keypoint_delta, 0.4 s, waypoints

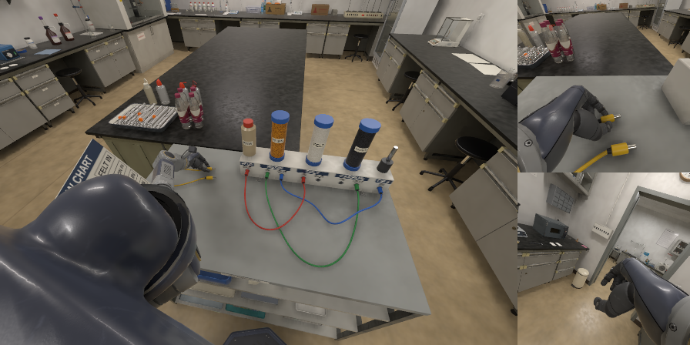R 525 431 -292, 35 84 -42, 17 -50 -85, 15, tips 15 26 124, 15 69 126, 7 43 74, -10 40 66, -22 39 59. L -245 675 679, 54 84 9, 16 0 -99, 3, tips 15 -34 124, 16 -59 125, 7 -44 64, -10 -41 57, -21 -40 52. Base. Head 39 46. Camera 692, 0 72 69, 100 0 0

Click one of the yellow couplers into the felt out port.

R500500500499502504501498496t500500501i500500500m500500500r500500500l500500500 L502458497498500505500500496t501487496i502512496m500499499r499498499l500499499 B500500500
